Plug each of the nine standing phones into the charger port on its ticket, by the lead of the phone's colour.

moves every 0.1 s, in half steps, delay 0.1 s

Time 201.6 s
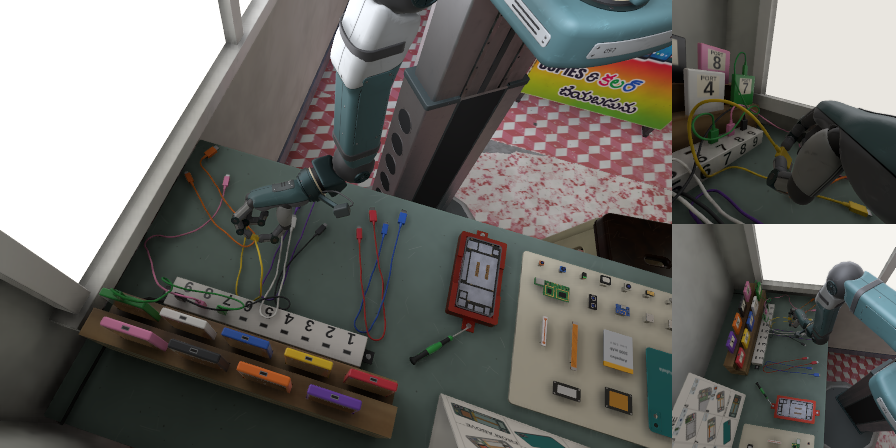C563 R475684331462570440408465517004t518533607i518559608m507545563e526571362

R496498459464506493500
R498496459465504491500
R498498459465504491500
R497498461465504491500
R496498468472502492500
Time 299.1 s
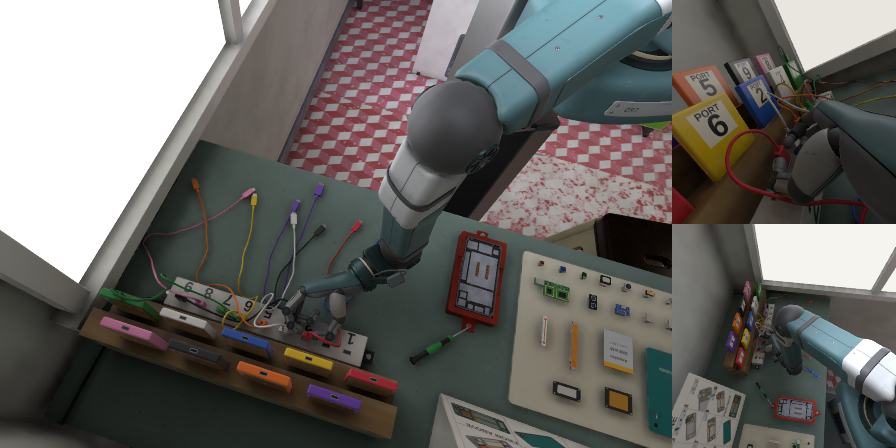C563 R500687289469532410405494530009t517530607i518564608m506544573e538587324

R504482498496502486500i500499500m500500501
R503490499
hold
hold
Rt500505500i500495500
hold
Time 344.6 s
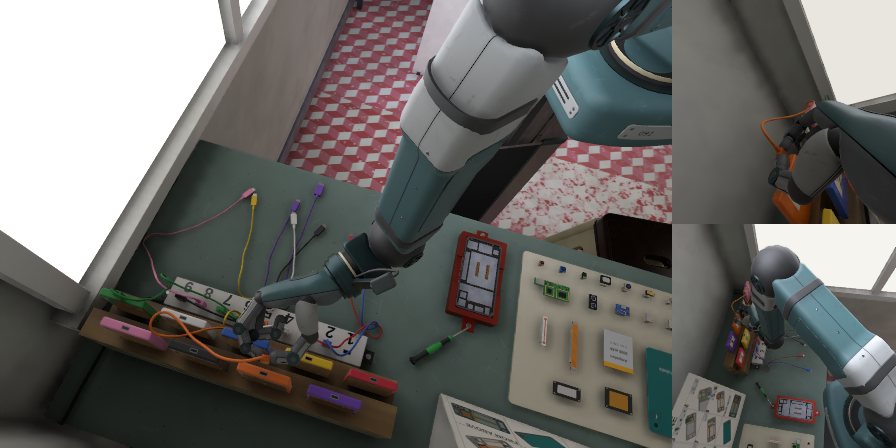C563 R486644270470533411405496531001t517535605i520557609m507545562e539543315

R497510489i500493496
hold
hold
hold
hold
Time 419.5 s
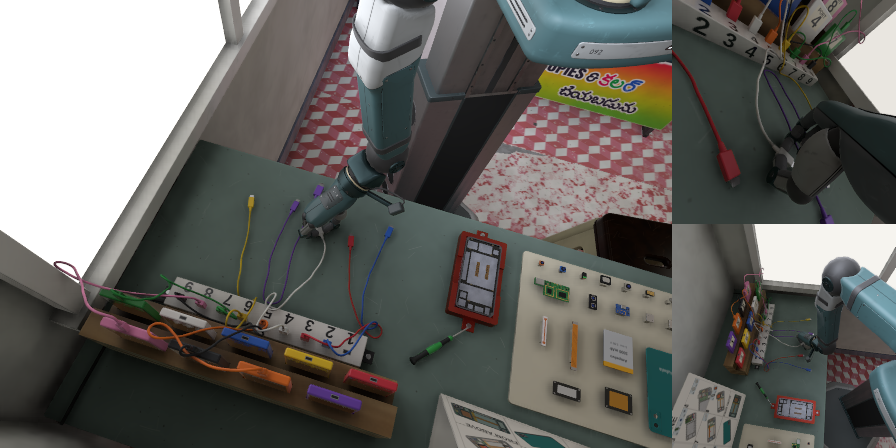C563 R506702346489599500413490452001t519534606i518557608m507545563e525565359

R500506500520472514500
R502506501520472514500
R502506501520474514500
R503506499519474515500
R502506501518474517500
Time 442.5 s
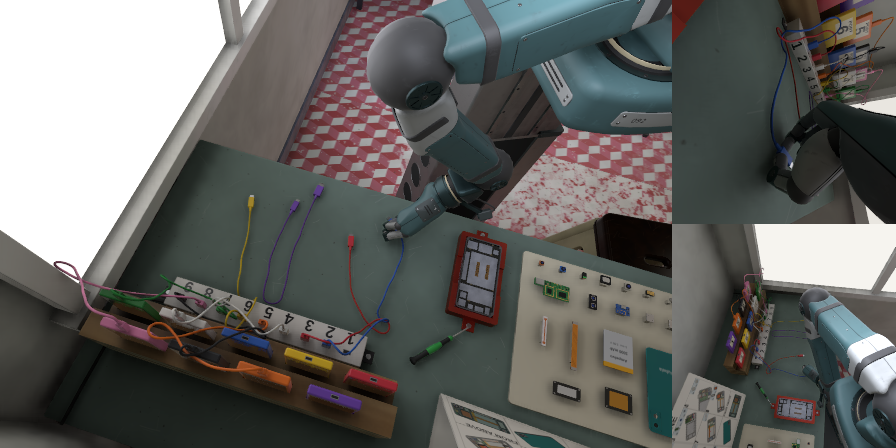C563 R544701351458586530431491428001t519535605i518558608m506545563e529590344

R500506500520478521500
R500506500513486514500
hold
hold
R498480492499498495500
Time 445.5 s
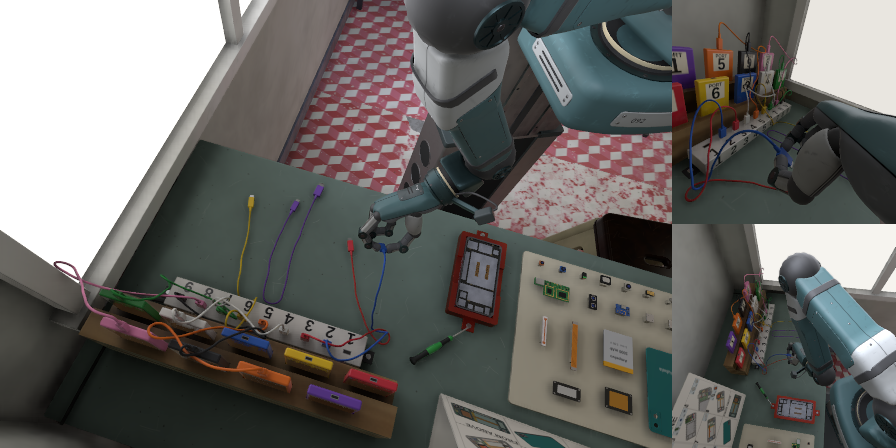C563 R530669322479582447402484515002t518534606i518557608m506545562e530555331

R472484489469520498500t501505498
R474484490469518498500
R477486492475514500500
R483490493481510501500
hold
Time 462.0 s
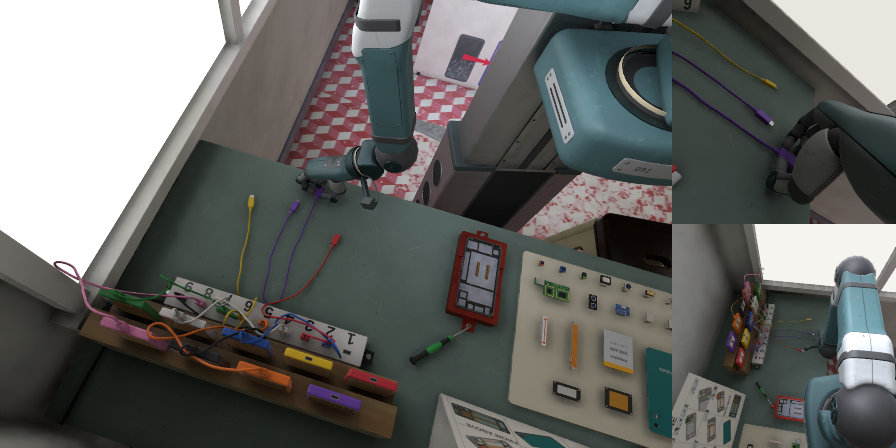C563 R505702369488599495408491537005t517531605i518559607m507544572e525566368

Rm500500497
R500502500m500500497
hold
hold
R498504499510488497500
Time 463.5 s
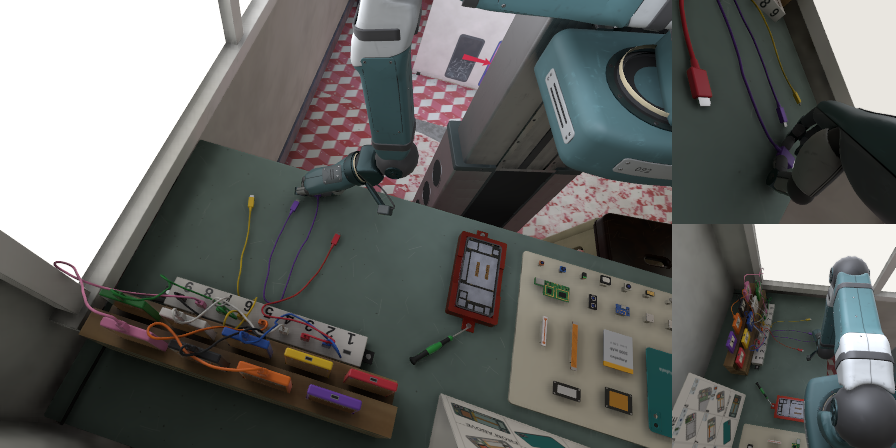C563 R505702370486593533402491484004t518533605i518560608m507544569e524567365

R501506498528474506500
R503506499528474506500
R502506501527476508500
R500506500517486506500
R500506500508494503500
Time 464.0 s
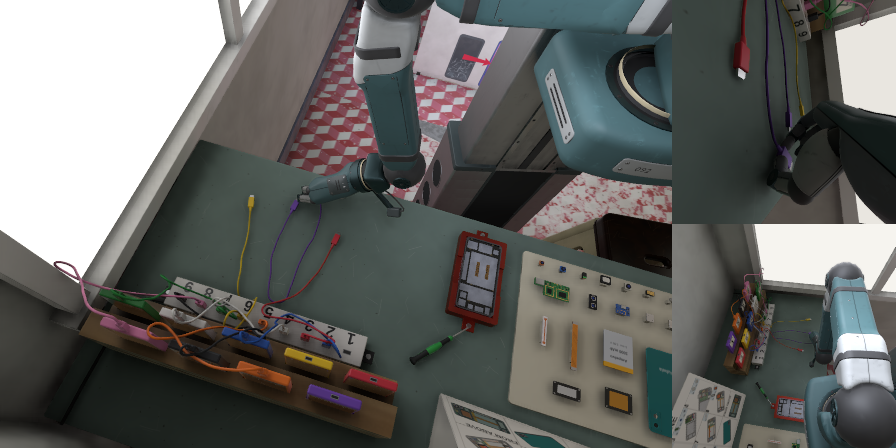C563 R505701370473583549408492463004t517533605i518560608m507544569e524572363

hold
hold
Ri501495498
Rt500503499i501493497m500500499
Rt501506497i502490495m500500497
hold
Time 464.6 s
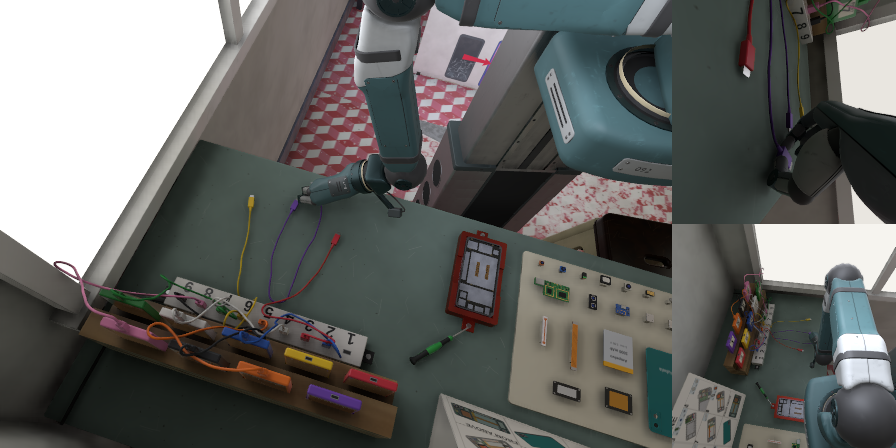C563 R504701370473583549408492462004t517533605i518560608m507544567e524572363

Rt501507497m500500497
Rm500500497
R500502500498500499500
R501476496494504498500
R505448493488508498500
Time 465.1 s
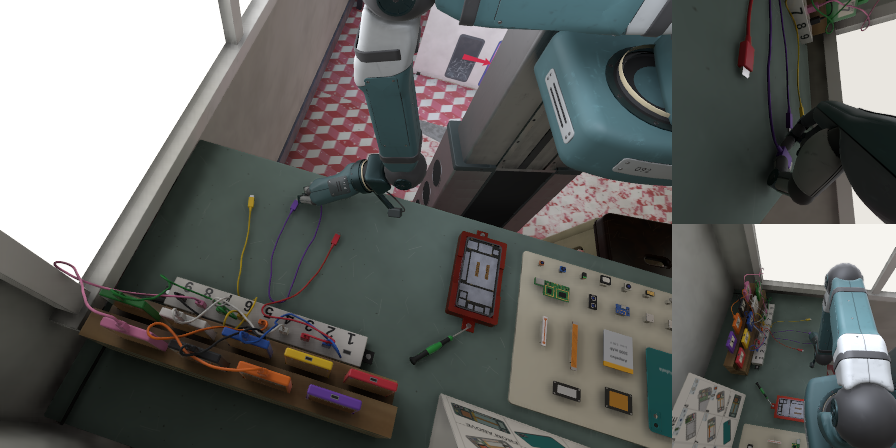C563 R505698370474584547407492464004t518533606i518559608m507544563e523570363

R513438481480514497500t500504498i501492497m500501499
R521444471473518499500
R525454464468520499500t500505497i501492496
R529466461468522501500t500506497i502491495
R531474460468522501500t500507496i502490494
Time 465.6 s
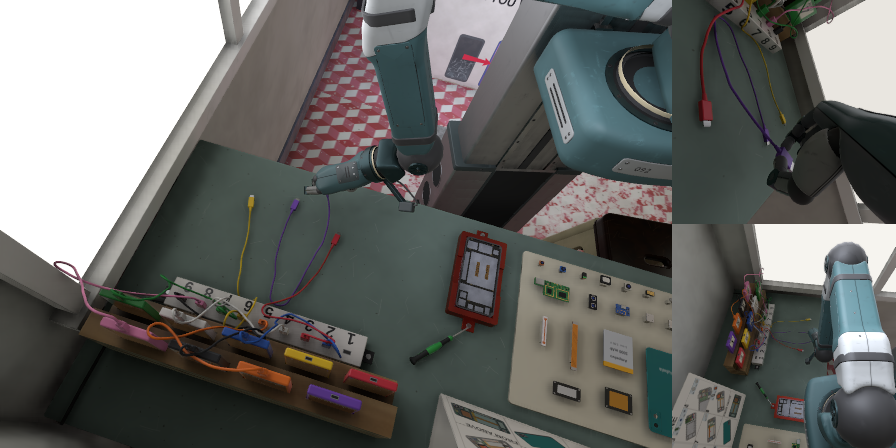C563 R510686361481594529403486482004t518533606i518559609m507545563e523555359

R531478460468520499500
R530480458468520499500
R531482456468520501500
R531484454467520503500
R532486452467520503500
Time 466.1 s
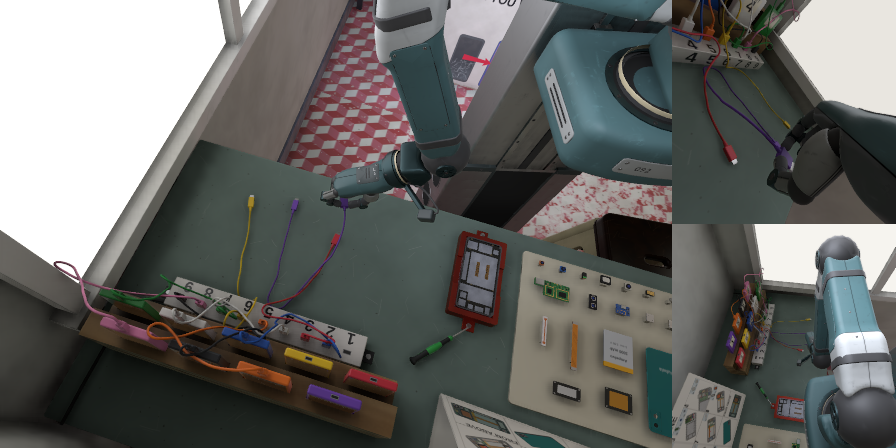C563 R519681349483599504402483506004t517533606i518559609m507545563e523552352

R531488449466518505500
R530490447466516507500
R529492442465514509500
R529496442465512509500
R526500439464510511500
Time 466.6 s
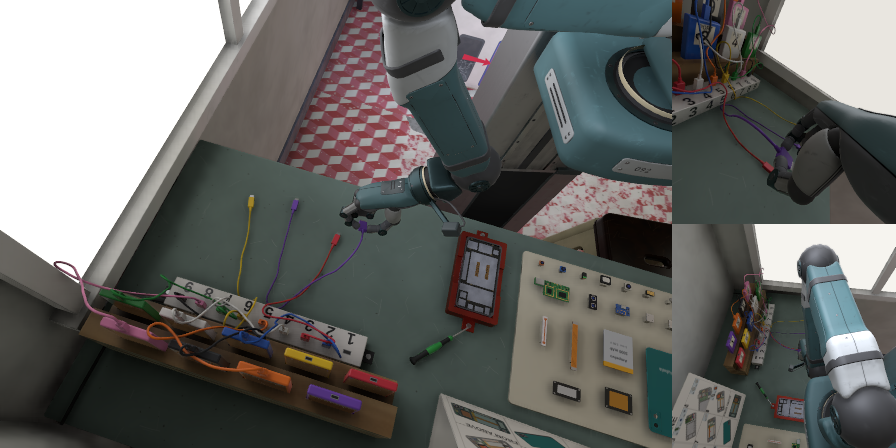C563 R527678334476594475405482526004t517533606i518559609m507545563e522559340

R524502439464506511500
R520504439462504510500
R517504440462504512500
R513506441462502512500
R508510441462500510500
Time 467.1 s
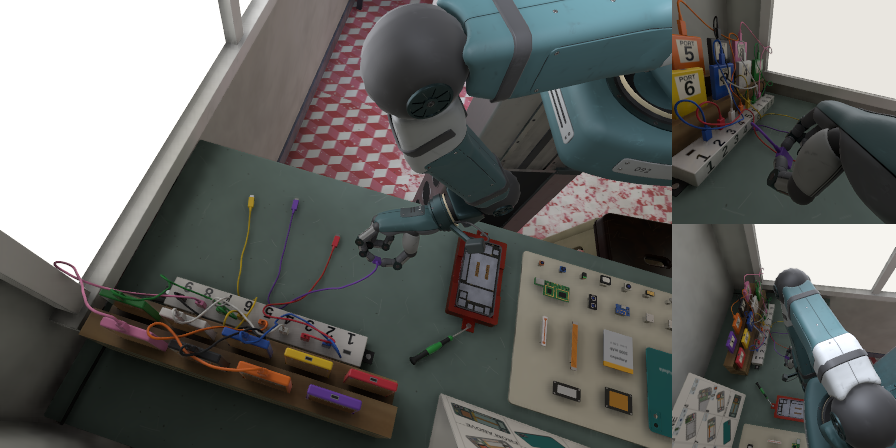C563 R531679315465575444408484536004t517533606i518559609m507545563e524574324

R504512440463498508500
R497514442461498507500
R491516442461498507500
R488518445464496506500
R489514454471496504500
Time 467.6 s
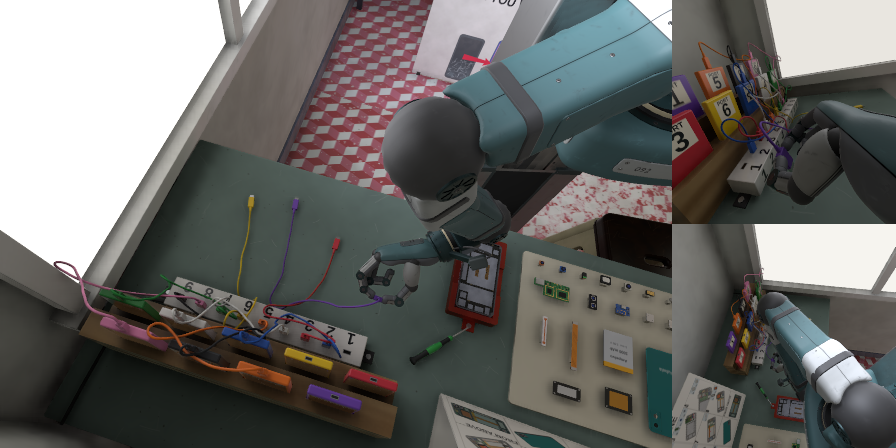C563 R529682299462549422408491538004t517533606i518559609m507545563e531586311

R492510468480498503500
R495504483489498502500
hold
hold
hold
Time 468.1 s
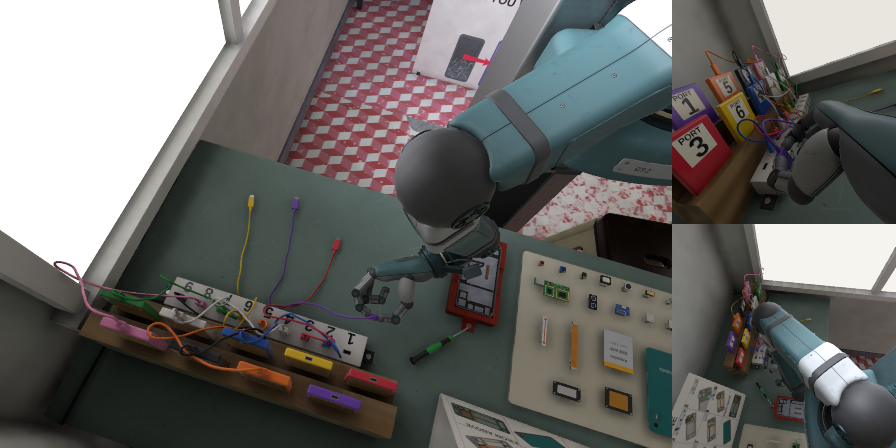C563 R529682296463543418408493538004t517533606i518559609m507545563e533589308

hold
hold
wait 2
R493506491495500502500
R481512481489500507500
R473516474484498509500
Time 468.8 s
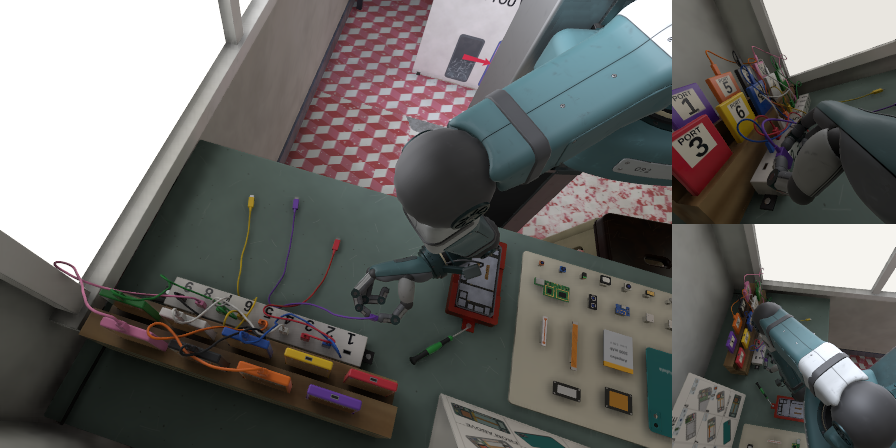C563 R527684294462539416408492538004t517533606i518559609m507545563e534591308

R471516468482498508500
R470514464485496505500
R471510462490496505500
R477504469495496502500
R485500478500496500500
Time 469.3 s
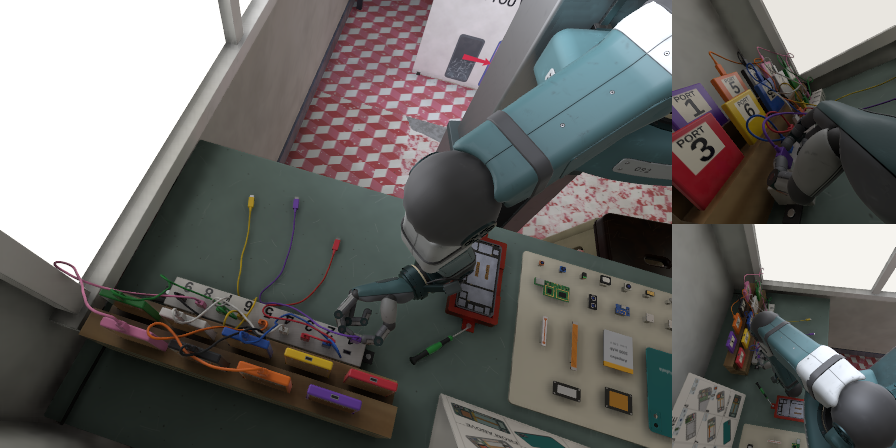C563 R520686285463527411407491536004t517533606i518559609m507545563e537595305

R491498488
hold
Rt501508496i502489494
hold
hold
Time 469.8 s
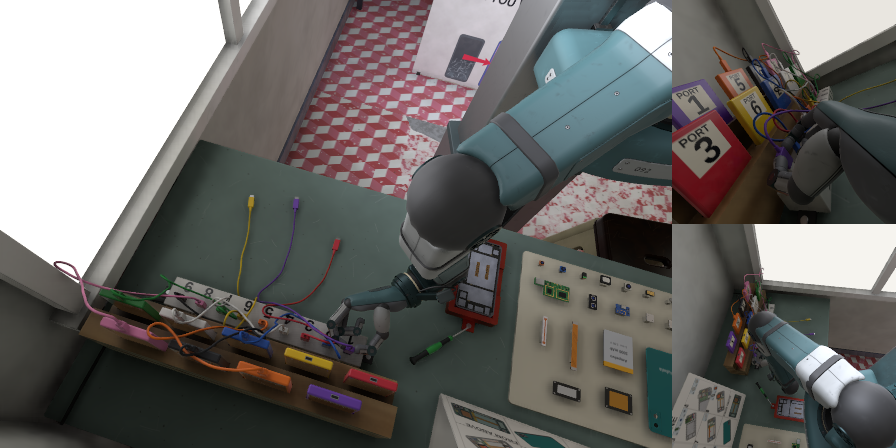C563 R518686283464527411407491535004t518533606i518559609m507545563e537594304

hold
hold
hold
R503504499
R503506499
R501506498
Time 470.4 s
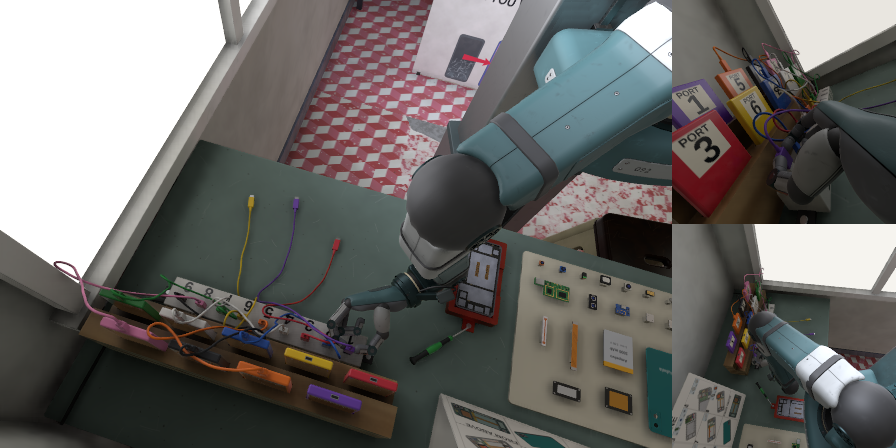C563 R519687283464528411407491535004t518533606i518559609m507545563e538595304

R498504499
R500506500
R500506500
R502508501
R502508501
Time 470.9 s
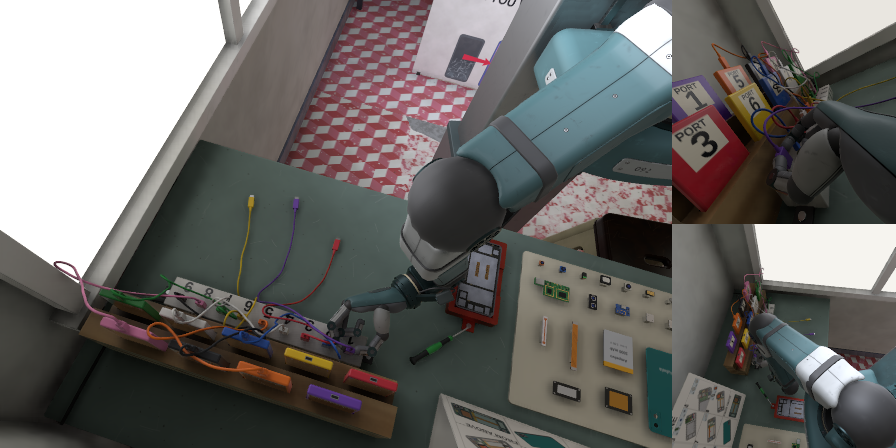C563 R519688283464527411407491535004t518533606i518559609m507545563e538596305

R502508501
R500508500
R500510500
hold
hold
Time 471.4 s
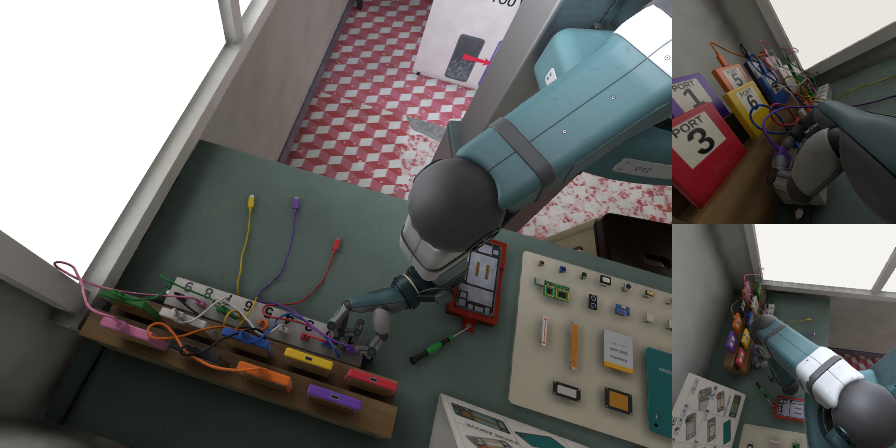C563 R519689283464527411407491535004t519533606i518559609m507545563e538597305

R503504499
hold
hold
hold
hold
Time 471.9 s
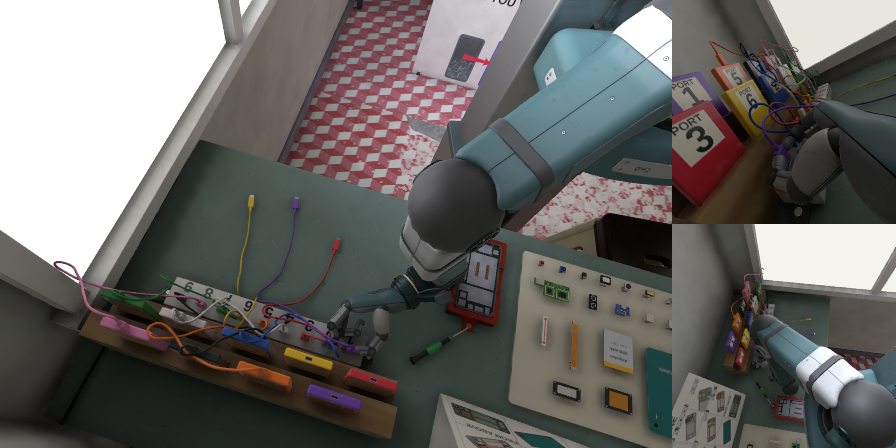C563 R519689283464527411407491535004t519533606i518559609m507545563e539597305

R500502500t500506497i502492496
Rt500502499i501497499
Rt500499500i500501500
R500500500t500497501i499502500
hold
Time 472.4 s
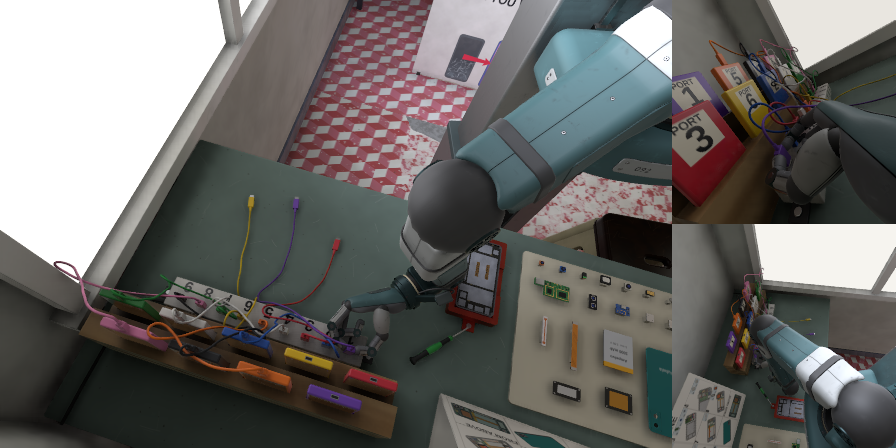C563 R519689283464528411407491535005t519532606i518560609m507545563e538597305

Rt500499500
Rt500499499i500503500
R501492498498500495500t500500499
R503484497497500490500i500503500
R503480497495500490500
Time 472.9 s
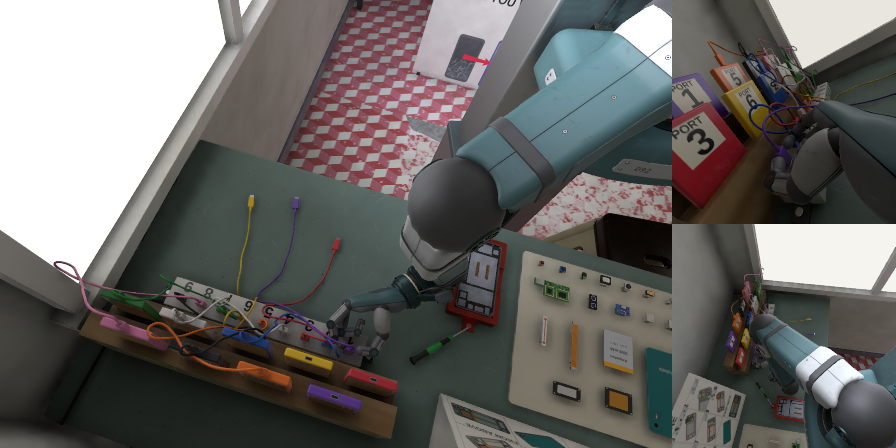C563 R519688283465528411407495536009t519530606i518563608m507545563e538595304

R503482497497500490500t499500500i499502500m500499502
R503488499498500493500i500501499m500499506
Ri500500499m500498507
Rm500499507
Rt499505500i500495500m500500507
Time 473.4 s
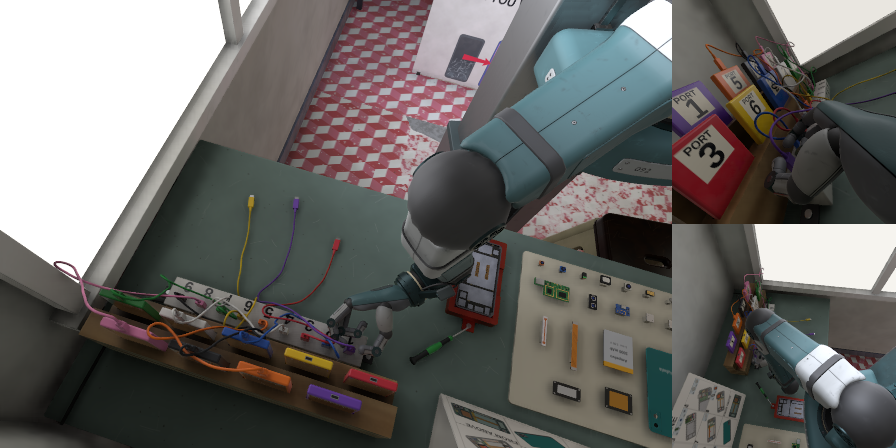C563 R520685282466528410407500536008t518530606i518564608m507543570e537591303

hold
Ri501495500
Ri501495500
Ri501495500
Rt500501500i500495500
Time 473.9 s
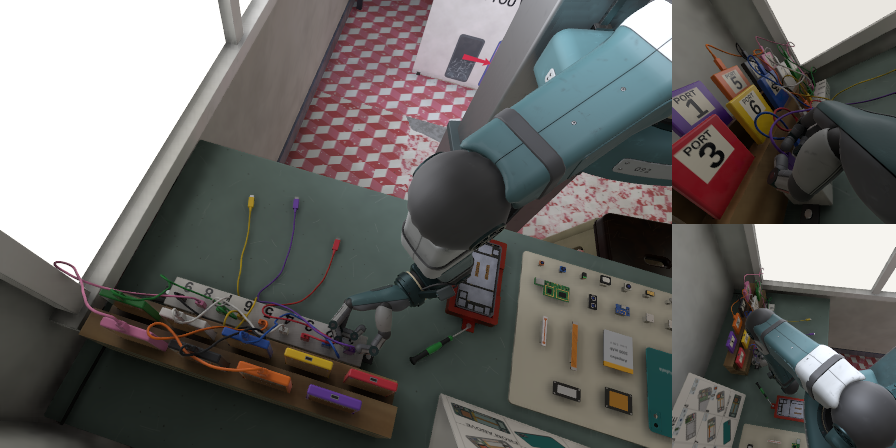C563 R520685282466528410407500536000t517535606i519557608m507543575e537591303

Rt500502500i500495500
Rt500503500i500499500
Rt500503500
Rt500498500i500499499
Rt501504497i502493496m500500498
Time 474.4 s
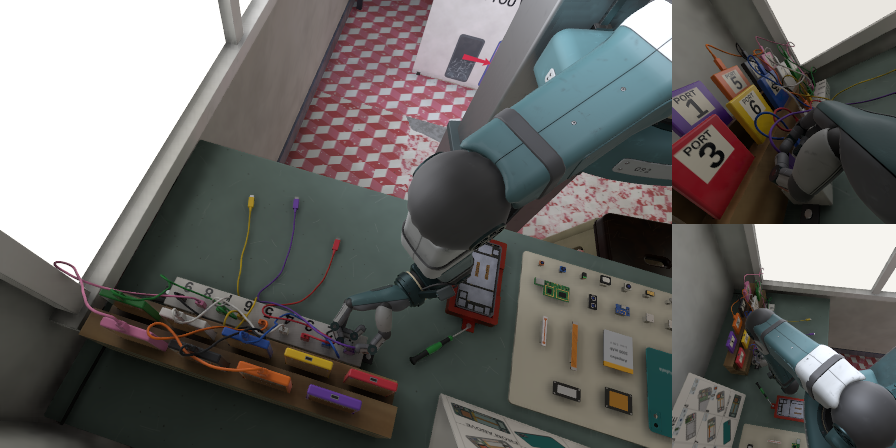C563 R520685282466528410407500536000t517537606i519554608m507543575e537591303

Rt501510494i502488493m500500497
Rt501508496i501490495m500500497
R497500501t501504498i500495497m500500497
R494502500t500502499i498497498m500500497
R492504499500500500500t500503499m500500497
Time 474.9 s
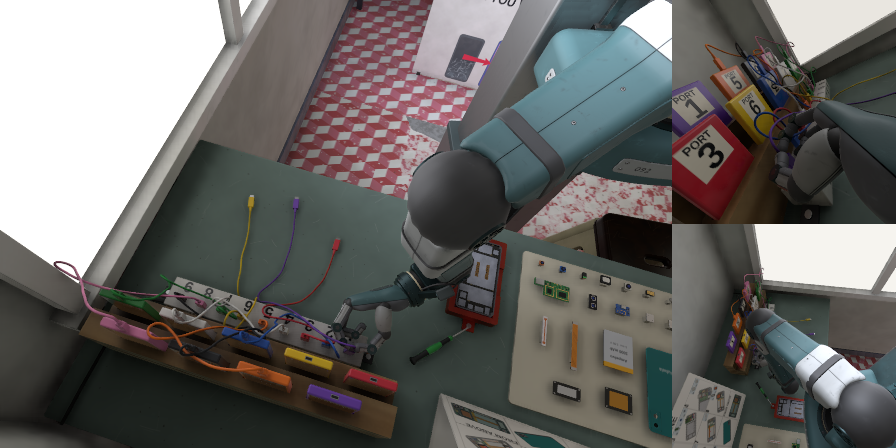C563 R519685282465528410407500536000t518537605i520552607m507544570e537591303

R494506500m500500497
R497510501500500500500m500500499
R499514502t500504499i501495498
R500518500t500505498i501495497
R500520500i501494497
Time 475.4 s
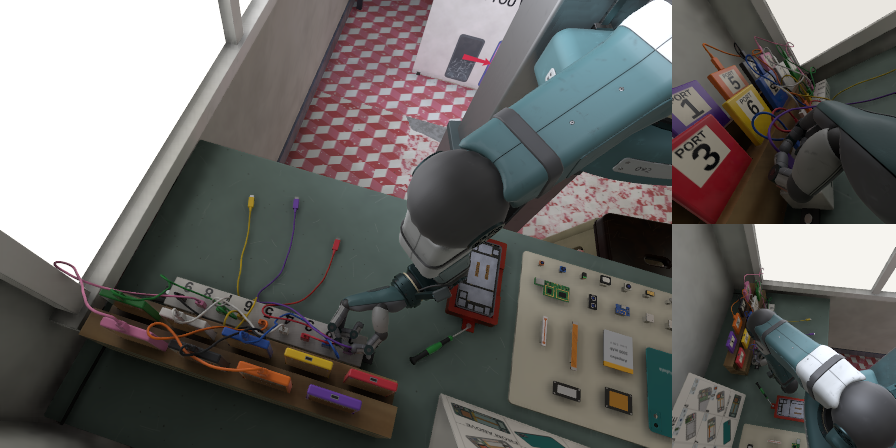C563 R518687282465527410407499536000t519537605i519552608m507544568e537592304

R502518501501500498500t499506498i501494496
R504518501t499506498i501493496
Rt499507498
Rt499507497i501492495m500500499
hold
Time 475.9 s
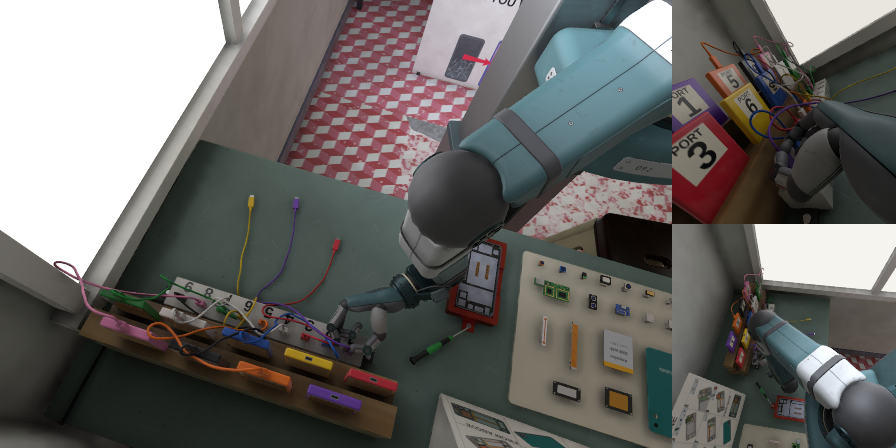C563 R518687283465527411407499537000t520538605i521552608m507544568e537593304

Rt499508497i501491495
hold
Rt497509496m500501499
Ri502489494
R504512501t499506497i501494496m500500501
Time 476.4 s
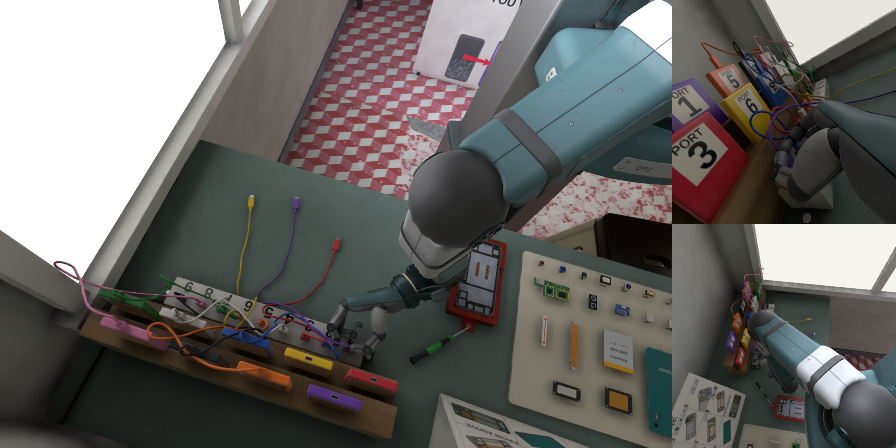C563 R518687282465527410407499536000t519538605i519553608m507544566e537593304

R504508501t499499500i500502499
Rt499495502i499508500m500498505
Rt499494502i499509500
R502506501t498493502i498509501m500499504
Ri499508502
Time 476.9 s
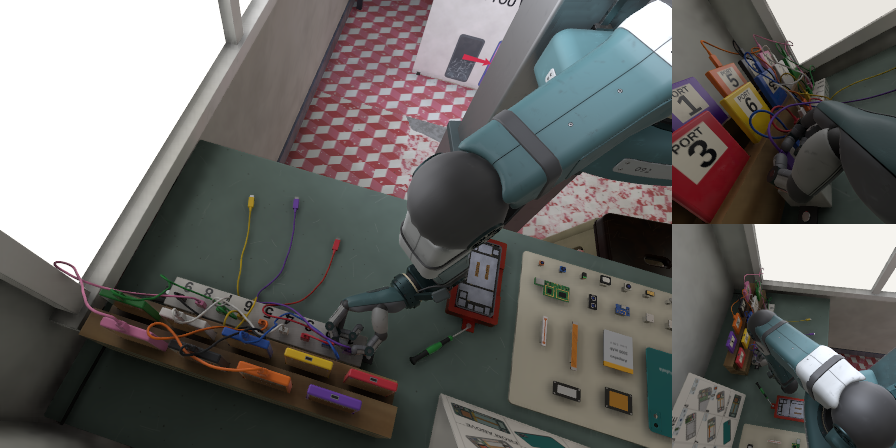C563 R518687283465528411407499536002t519534606i519559606m507542572e537593304

Ri499507502m499501502
R501504503t499500500i499506503
R509496522501504498500t500501500i498506503m500501502
R518486545503508499500i499501501
R528482565510512495500i500497500
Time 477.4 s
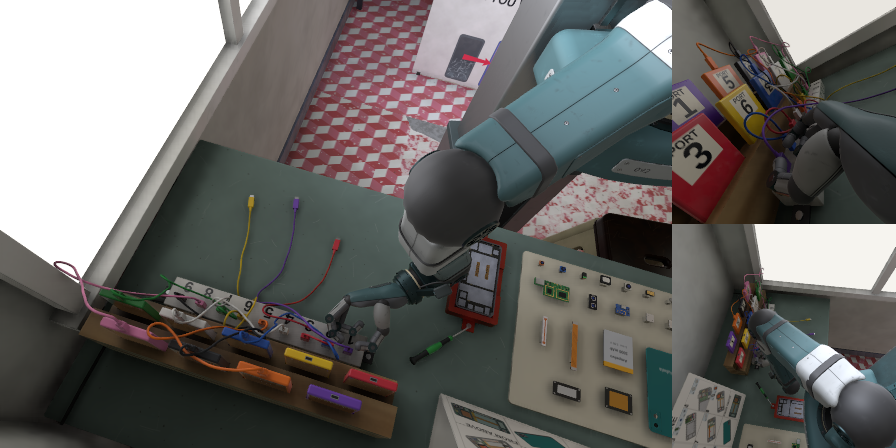C563 R520686288462529412408500539008t517532607i517566609m506543574e536592306

R531480575520512490500i501496499
R522480569529510489500
R508480562532508488500t500497499i500502499
R494480557533506491500
R485478554532506492500t500498500
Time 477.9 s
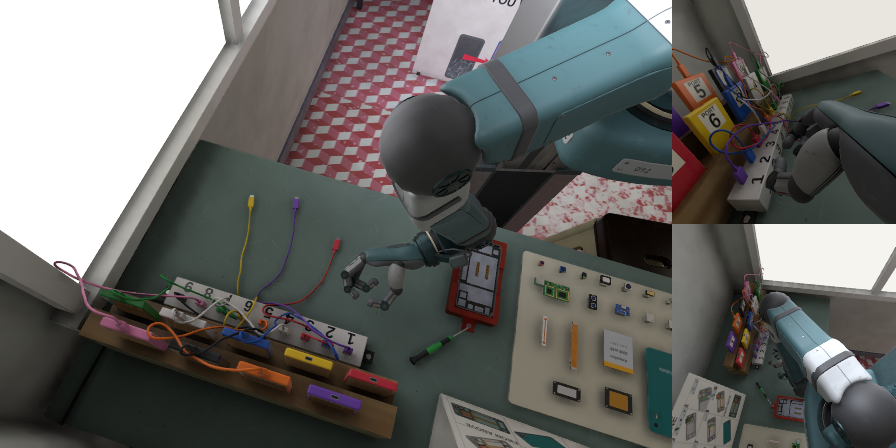C563 R524682306459554426412497547009t517530606i518564608m507543574e528581317

R479474554535504491500
R475474553535502491500
R473474552533500491500
R471472551534498489500
R470472553534496489500
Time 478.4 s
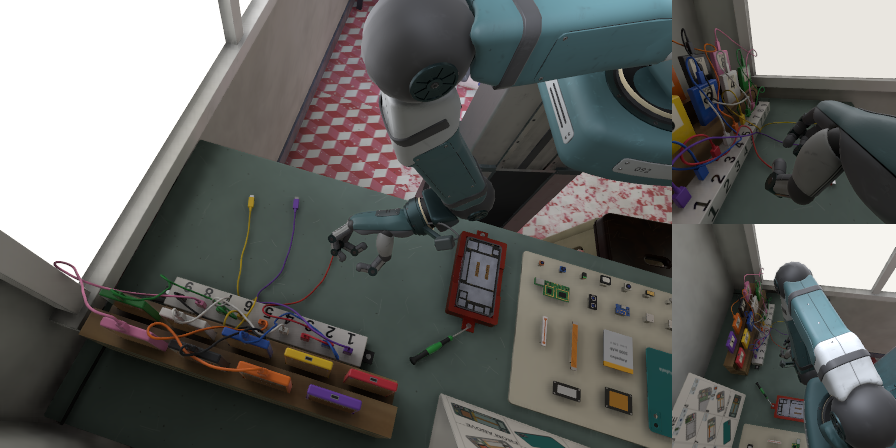C563 R517675321464577448412490546010t517530607i518565608m507543574e523561331

R470474553532496488500
R476478544526496488500
R482484532518496492500
R490492517510498495500
hold
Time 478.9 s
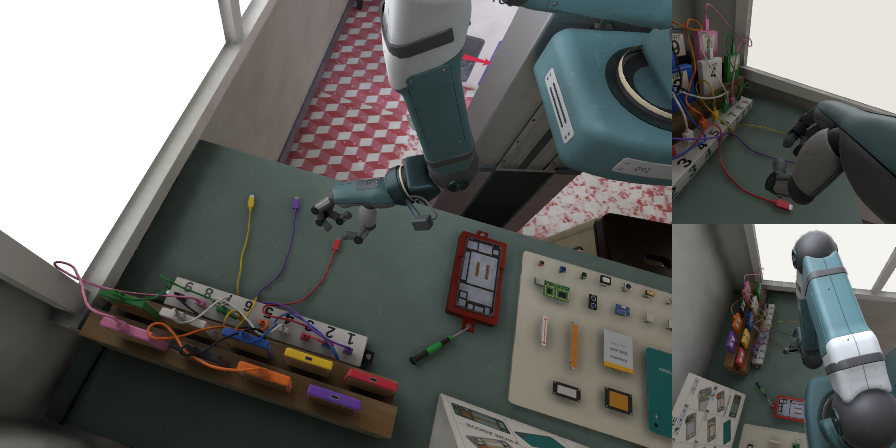C563 R512671331473589464409489540010t517530607i518565608m507543574e524546340

hold
hold
R480508514509498499500
R458520529516494497500
R438528542523492495500
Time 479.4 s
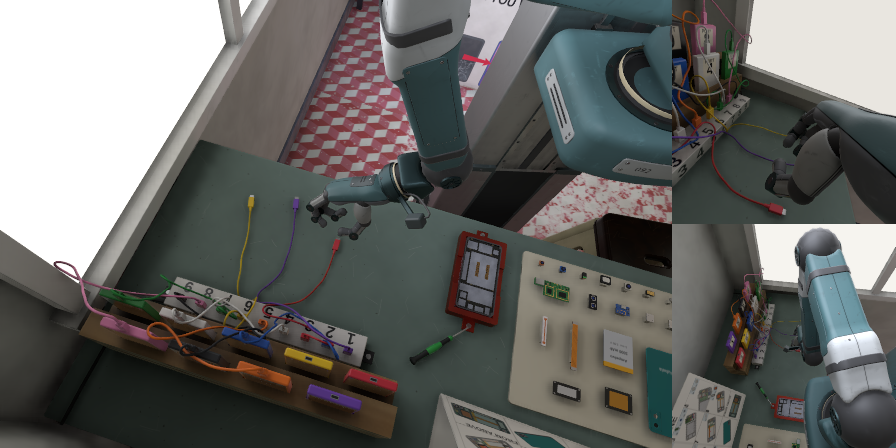C563 R506674336475592470408487537010t517530607i518565608m507543574e524545343

R431532552527488495500
R427534555530486494500
R427536557531484492500
R427536557529484491500
R427536557527484490500
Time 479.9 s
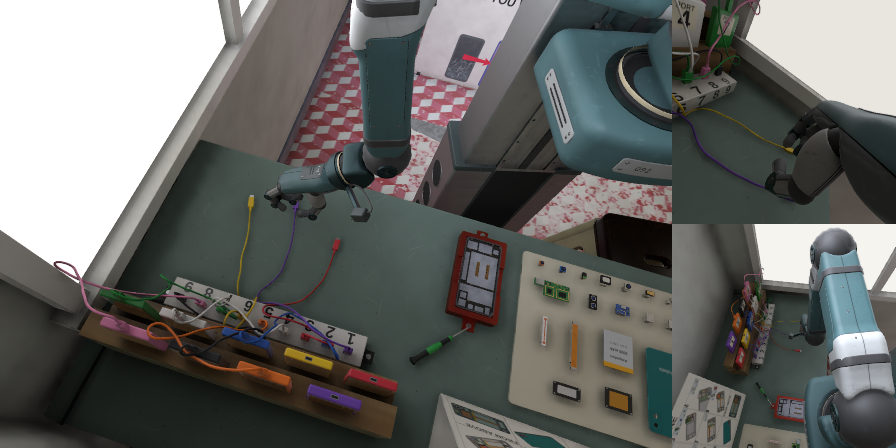C563 R487684351484598493403486520010t517530607i518565608m507543574e523548352

R425534556527482490500
R429534555527480490500
R441528545522484493500
R458520534515488495500
R479508518509494499500
